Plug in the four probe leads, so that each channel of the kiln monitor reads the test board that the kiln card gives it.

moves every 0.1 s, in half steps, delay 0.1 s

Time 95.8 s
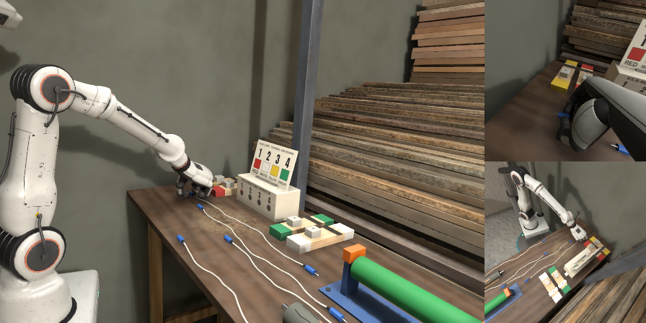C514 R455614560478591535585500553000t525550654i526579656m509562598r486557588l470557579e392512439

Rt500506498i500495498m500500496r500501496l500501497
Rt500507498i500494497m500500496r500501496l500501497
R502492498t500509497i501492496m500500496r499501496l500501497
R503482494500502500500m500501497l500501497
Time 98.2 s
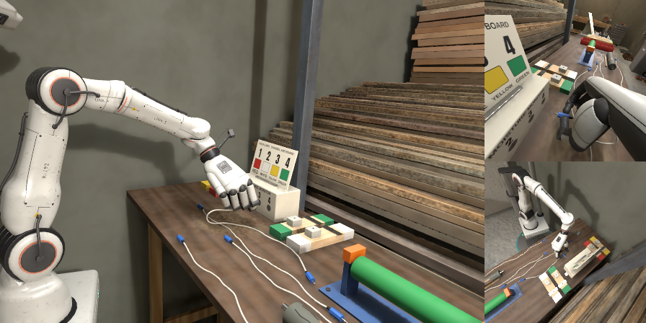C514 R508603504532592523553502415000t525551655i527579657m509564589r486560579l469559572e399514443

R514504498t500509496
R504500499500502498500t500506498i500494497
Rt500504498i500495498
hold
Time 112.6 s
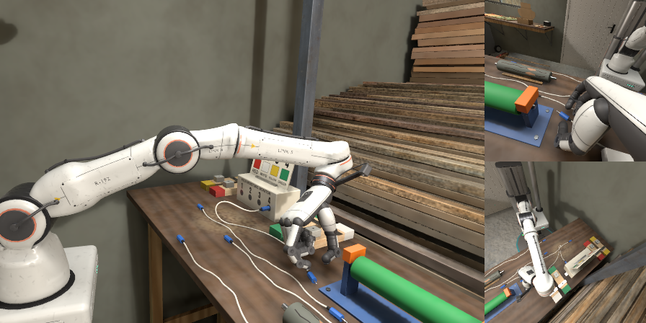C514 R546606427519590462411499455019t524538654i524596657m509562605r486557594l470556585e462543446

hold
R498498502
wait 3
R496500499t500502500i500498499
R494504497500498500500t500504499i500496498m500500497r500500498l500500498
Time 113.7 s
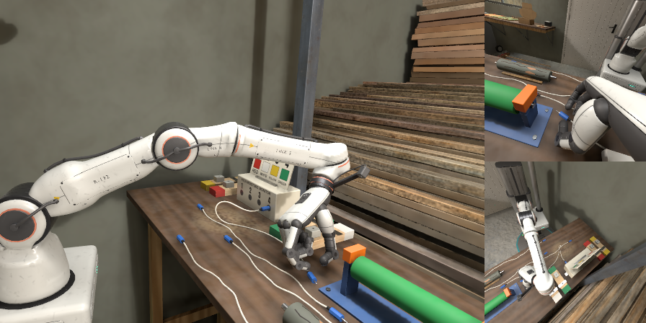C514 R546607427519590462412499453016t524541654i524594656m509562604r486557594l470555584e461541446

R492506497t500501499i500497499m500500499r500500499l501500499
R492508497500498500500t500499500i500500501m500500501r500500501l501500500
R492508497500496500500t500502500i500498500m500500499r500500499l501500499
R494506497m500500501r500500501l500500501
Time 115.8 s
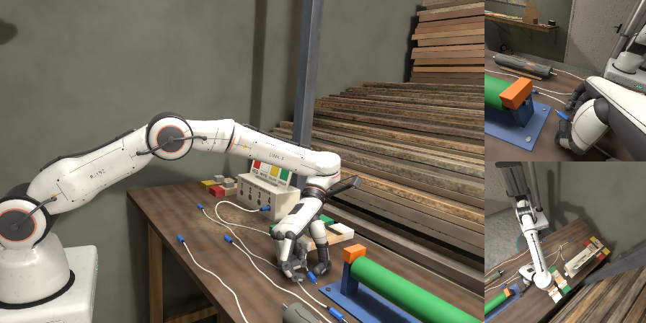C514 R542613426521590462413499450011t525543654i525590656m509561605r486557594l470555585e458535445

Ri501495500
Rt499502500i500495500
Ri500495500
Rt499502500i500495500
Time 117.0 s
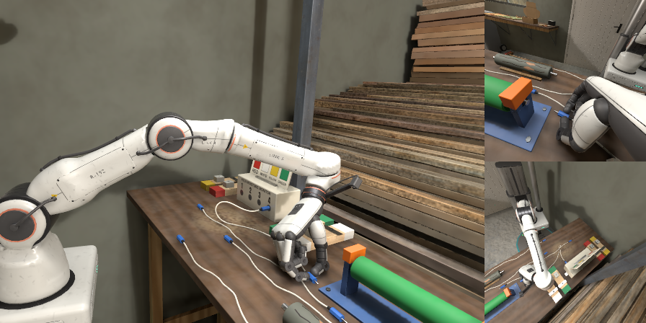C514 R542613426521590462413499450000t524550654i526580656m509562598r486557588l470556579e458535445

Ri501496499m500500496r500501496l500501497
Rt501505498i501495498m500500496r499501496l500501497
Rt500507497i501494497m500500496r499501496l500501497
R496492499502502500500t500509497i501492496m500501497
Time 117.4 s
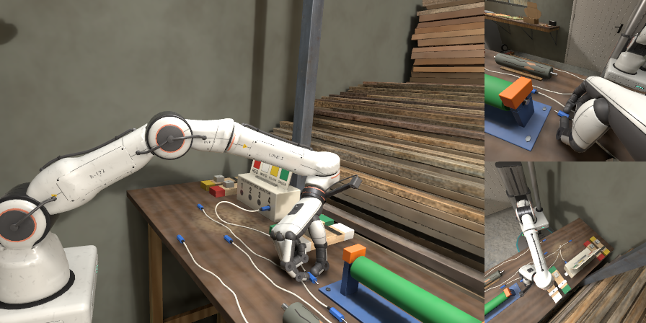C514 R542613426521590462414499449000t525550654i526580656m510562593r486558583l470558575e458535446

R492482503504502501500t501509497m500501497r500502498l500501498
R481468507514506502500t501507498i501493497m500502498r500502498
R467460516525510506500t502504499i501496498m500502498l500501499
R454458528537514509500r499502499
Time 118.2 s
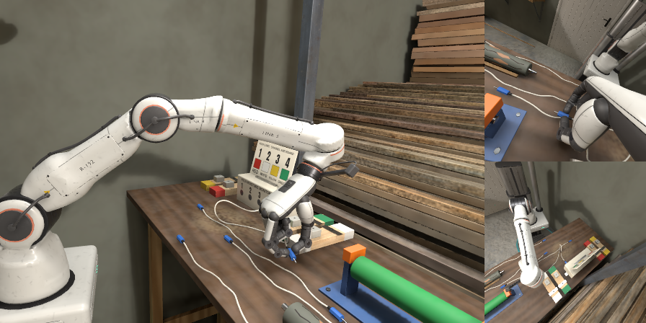C514 R529601439510599498406509466000t524551654i526580657m510564589r485561580l469560572e450522438

R466470568549522509500t501508497
R476470571548524507500
R483470574548526505500t502509497i502491496
R494472572548526503500
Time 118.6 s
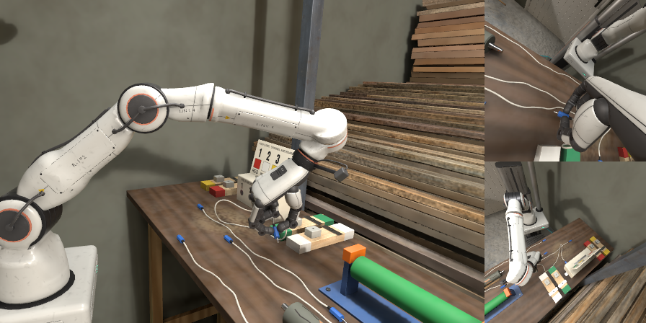C514 R523596453508596527402513484000t524551654i526579656m510564589r485561580l469560572e447518434

R502474571548526503500
R510476568546526501500
R519478565546528501500
R530480559546530501500
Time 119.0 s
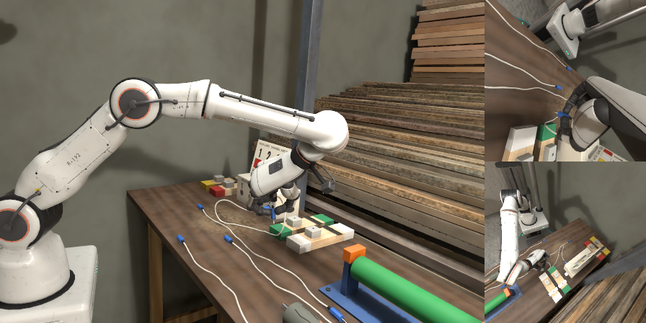C514 R524589473516581557401512511000t524552654i527579657m510564589r485561580l469560572e445516430

R537484552547530499500
R542488542547532497500
R548490531545532496500
R550498517539530497500
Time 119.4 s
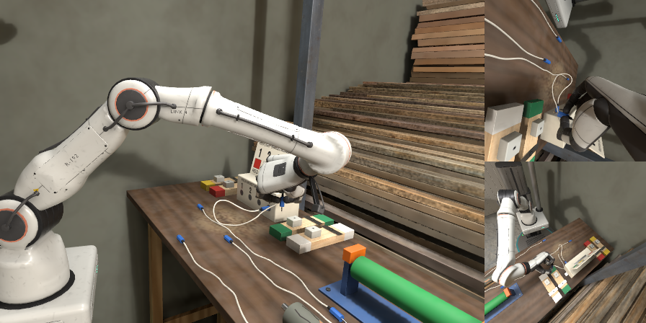C514 R534585485531559575407504536000t524552654i527579657m510564589r485561580l469560572e446517426

R545508509533528499500
R530512504525520497500
R516512502515510496500
hold
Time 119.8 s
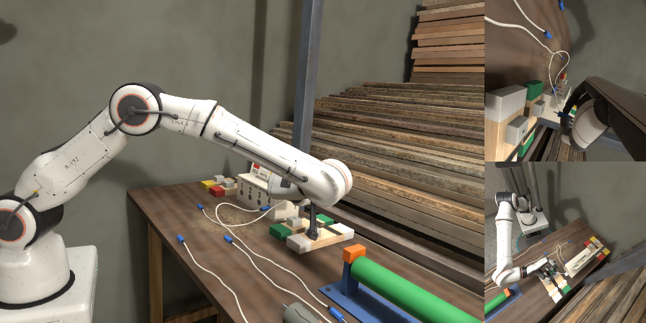C514 R542586487543544579413496550000t524552654i527579657m510564589r485561580l469560572e448519424

Rt502507497i501493496
Rt501504498i500495497
R498500500500502500500i500496498
Rm500499501
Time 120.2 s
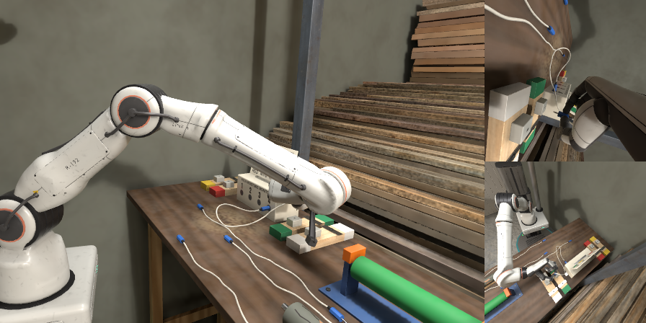C514 R544587487545541579414495551000t524551654i526579657m510564589r485561580l469560572e449519424

hold
hold
Rt501505498i501495497m500500501r500500501l501499501
R498502500t502508497i502492496
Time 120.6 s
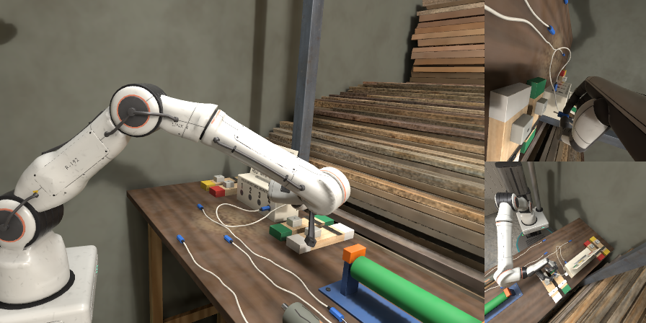C514 R544587487546541579415495552000t524551654i526579657m510563590r485561580l469559573e448519424

R496506501500498500500t502509496i502491495
R496508501t502510496r500500499
R496508501m500500499l500501499
R496508501498498500500
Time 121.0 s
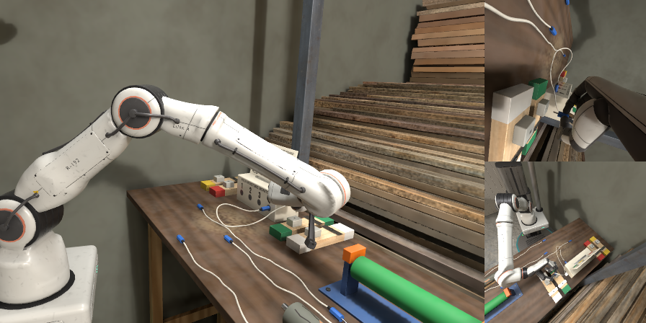C514 R543589488545541579414495551000t524551654i526579657m510564590r486561580l469559573e449520424

R496508501
R496508501
R496508501
R496508501
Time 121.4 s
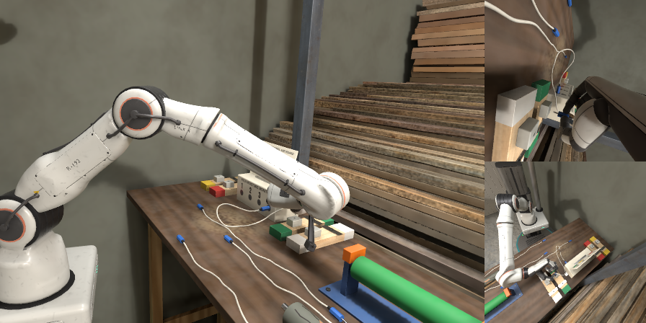C514 R543591488544542579414496550000t524551654i526579657m510564589r486561580l468560572e450520424

R496508501500498498500
R498508502
R498506500
R498506500
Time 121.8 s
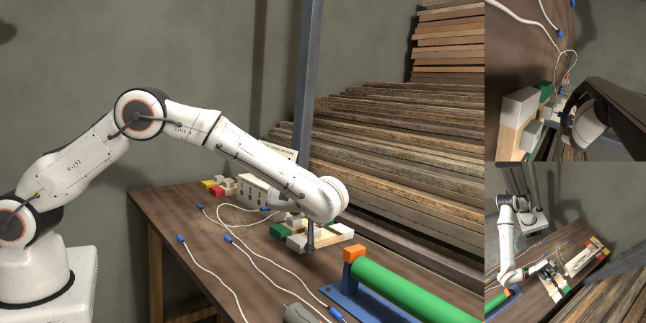C514 R542593488544541580413496550000t524551654i526579657m510564589r486561580l468560572e450521425

R498506500
R498506500
R498506500
hold
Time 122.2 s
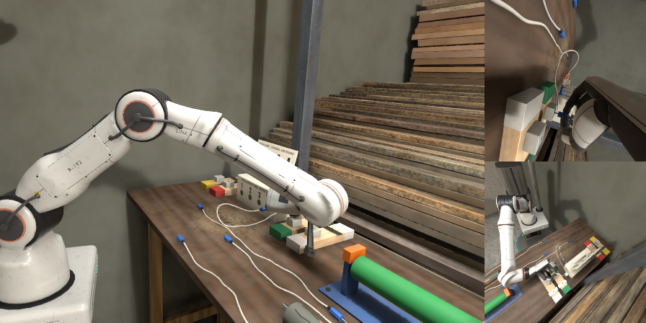C514 R542594489544541580413496550000t524552654i526579657m510564589r486561580l468560572e451522425

Rt502510496i501490495
Rt503512495i502488494
Rt503514494i503486493
Rt504518491i504483490
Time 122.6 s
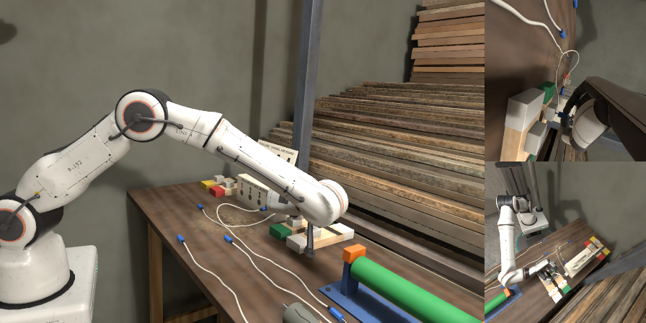C514 R542595489544541580413496550000t523552654i526579657m510564589r486561580l468560572e451522425

R498502500t504522489i504479487
R498504498t505523488i505478486
R498504498
R498506500
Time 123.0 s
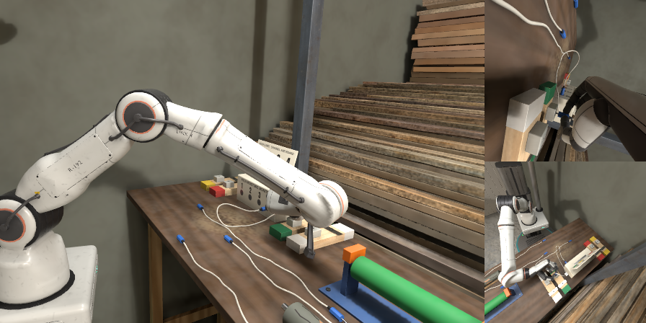C514 R542595488544541580413496550000t523552654i526579657m510564589r486561580l468560572e451522425

R498506500
R498506500
R498508498
R498510498
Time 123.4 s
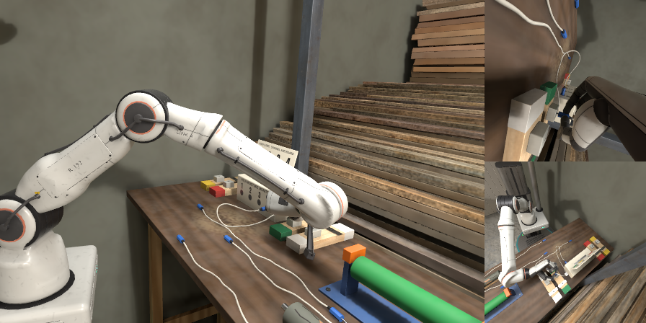C514 R542596489544541580413496550000t523552654i526579657m510564589r486561580l468560572e451522425

R498510500
R498512500
R498514498
R498516498
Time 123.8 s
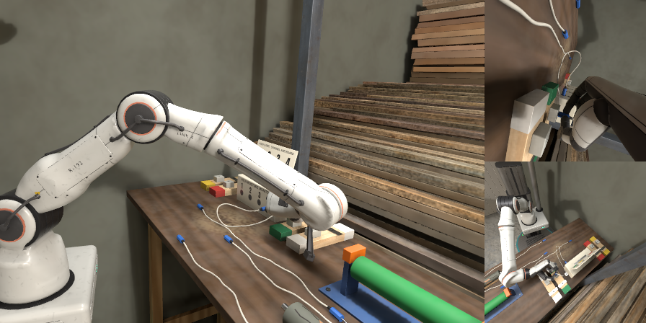C514 R542597489544541580413496550000t523553654i526579657m510564589r486561580l468560572e452523425

R498518498
R498522498498500502500
R498522498
hold
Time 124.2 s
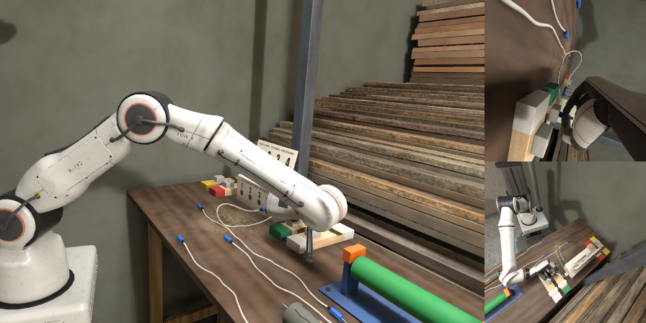C514 R542597489544542580413496550000t521553654i526579657m510564589r486561580l468560572e452523425

hold
R498506498
R498494498500500500500t505517492i504482490
R498492498t501506497i501494497
Rt499500500i500501500
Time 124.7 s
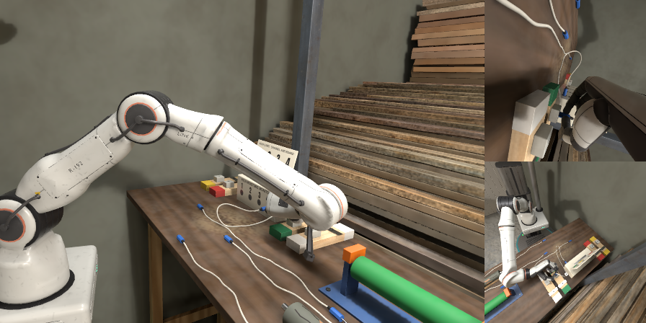C514 R542597489544542579413496550000t522553654i526579657m510564589r486561580l468560572e451522425

Rt499499500
Rt500498500i500502500
Rt500497499i500502499
Rt500494500i499507499m500499502r500499502l500499502
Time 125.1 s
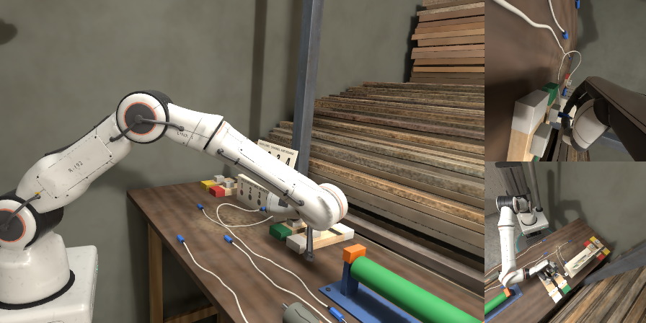C514 R542597488544542580413496550000t521551655i526582658m510564589r486561580l468560572e451522425

Rt502495500i499507499m500499508r500498506l500500504
Rt502497501i499504500r500498505l501498505
Rt502500500m499500509r500498509l502497508
R498498500t502498500i500501500m499500508l501498505
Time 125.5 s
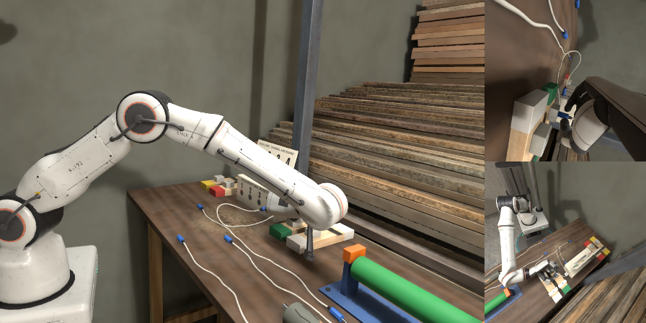C514 R542597488544542580413496550008t523546655i525588657m510562597r486559585l469558577e451522425

R495492493m500500503r500499507l500500504
R490486486m500500503r500500503l500500502
R487480478t500497500i500502499m500500503r500500503l501499503
R487478478i500502500
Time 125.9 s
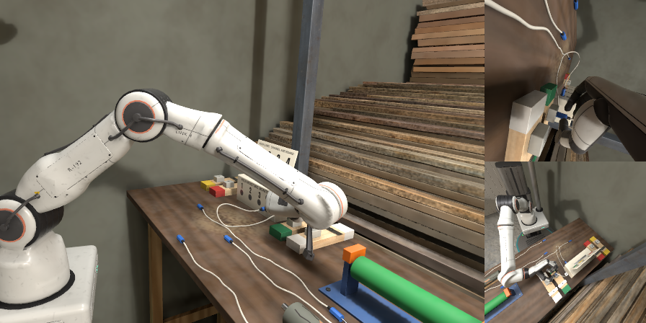C514 R541595486544542580413496550010t525544654i525589657m509562602r486557593l469557582e449520423

R492486487
Rm500500501
R498500500
hold
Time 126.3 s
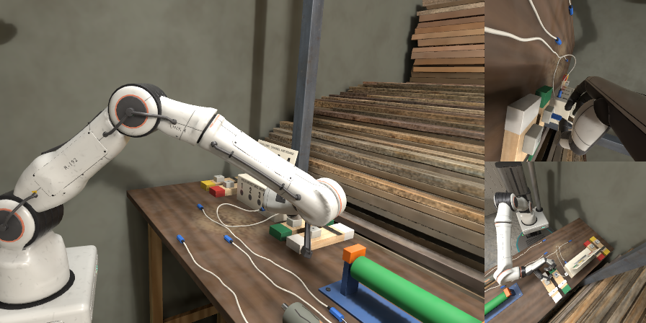C514 R540593484544542580413496550013t524542654i525591657m509562605r486557594l470556584e448519423

Rt500499500i499501500
R492492497501498496500
R487484494499498492500
R475476490499494480500
R465472491499490467500t500499500
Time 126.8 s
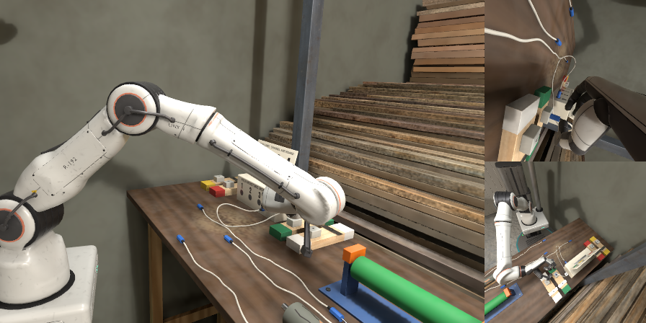C514 R538591483545540580413500549015t524541654i524592657m509562605r486557594l470556584e445516423

R458474494498486459500
R456480498499484453500i500501499
R454484499499482451500
R453488501497480451500t500499500i500501500
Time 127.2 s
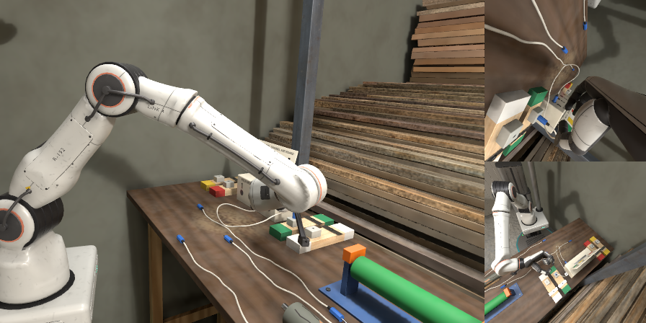C514 R530586482547527584412526541016t524540654i524592657m509562605r486557594l470556584e437509423

R455490504497480453500
R455492506497480453500
R454494508497478453500
R456494508497478453500t500499500i500501500
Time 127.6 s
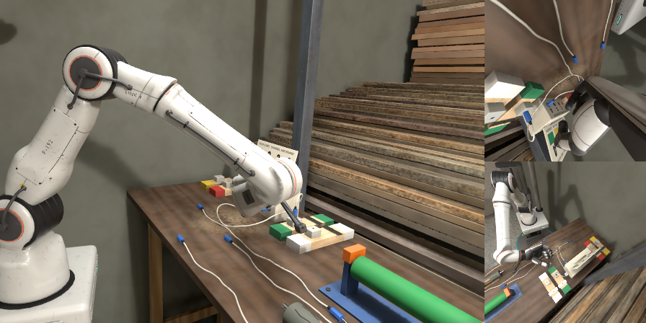C514 R519583484541510591425561527017t524540654i524594657m509562605r486557594l470556584e424501424

R456496510495478453500
R456498510495478453500
R458498512495478453500
R460500512497478453500
